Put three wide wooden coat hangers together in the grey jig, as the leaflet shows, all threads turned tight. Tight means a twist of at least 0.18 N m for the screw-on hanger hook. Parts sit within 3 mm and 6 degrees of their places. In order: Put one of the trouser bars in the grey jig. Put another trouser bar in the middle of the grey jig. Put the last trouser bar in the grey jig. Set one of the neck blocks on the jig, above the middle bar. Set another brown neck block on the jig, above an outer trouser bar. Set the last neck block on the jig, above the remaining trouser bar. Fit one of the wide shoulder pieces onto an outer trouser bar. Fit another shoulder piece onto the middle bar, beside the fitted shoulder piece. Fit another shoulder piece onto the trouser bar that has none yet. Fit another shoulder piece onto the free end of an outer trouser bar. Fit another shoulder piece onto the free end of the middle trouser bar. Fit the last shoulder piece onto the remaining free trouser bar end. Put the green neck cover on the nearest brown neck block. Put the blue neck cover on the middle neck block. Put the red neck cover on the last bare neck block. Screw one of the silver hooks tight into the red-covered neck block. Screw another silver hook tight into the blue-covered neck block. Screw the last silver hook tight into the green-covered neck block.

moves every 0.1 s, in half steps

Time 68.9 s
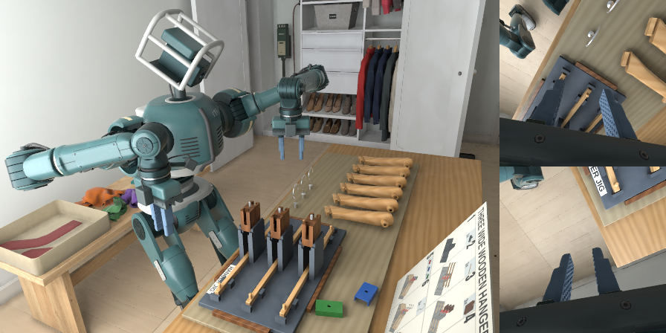C524 R450618437501600498576498435026e374581447 L529616530501600500599499488046e556569597

B494530551
B493532555
B493531554
B494527548
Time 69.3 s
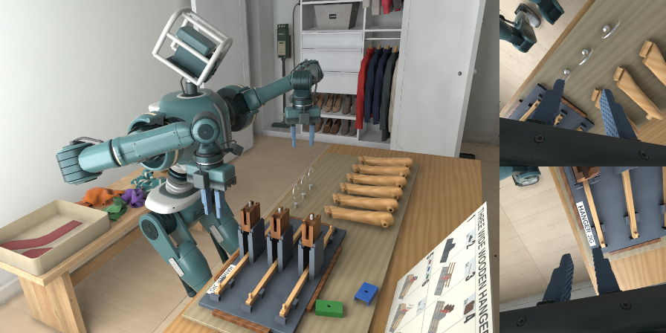C524 R477618454501600498585499447026e401580451 L541616558501600499600499504046e556569628

B496522539
B497515528
B499508514
hold
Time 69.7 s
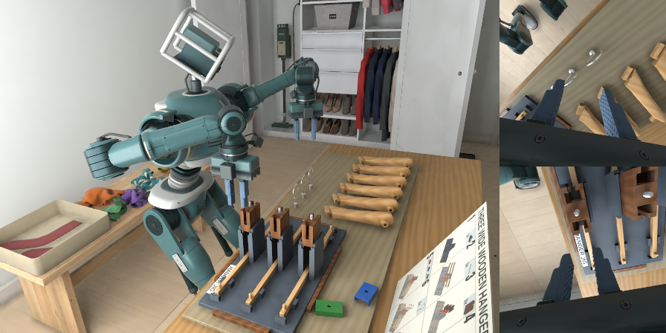C524 R488618462501600498589498454026e415580454 L544616571501600499599500511046e553569645

hold
hold
hold
hold
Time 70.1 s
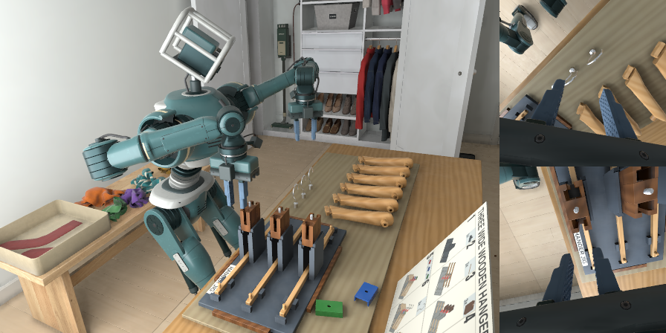C524 R487618461501600498588498453026e414581454 L544616570501600500599499511046e554569644

hold
L507508488498494499508
L516518472495486496500
L532532447490474493500
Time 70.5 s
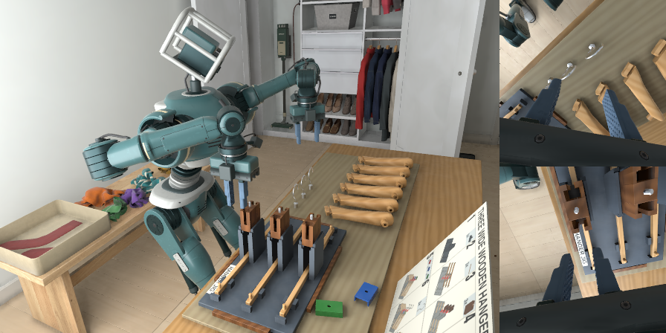C524 R487618461501600498588498453026e415581454 L546619566503600497598498518054e554569642

L543544425488462489500
L552554409487456488500
L556558404485454487500e506514428
L557558403483452485500e503516425
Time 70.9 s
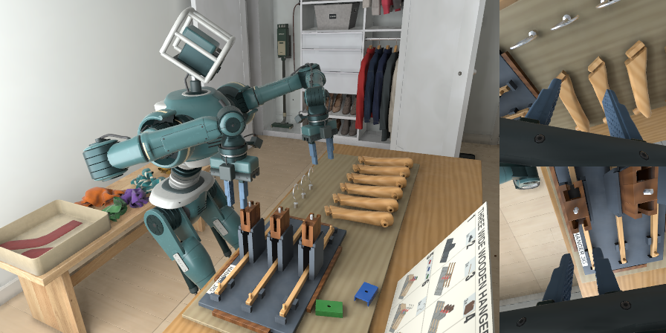C524 R488618461501600498588498453026e415581454 L558631547514599491587493549054e556572629

L557556403482450484500e499520420
L560558402482450484500e495526416
L558558404482452487500e490532413
L555554409482454487500
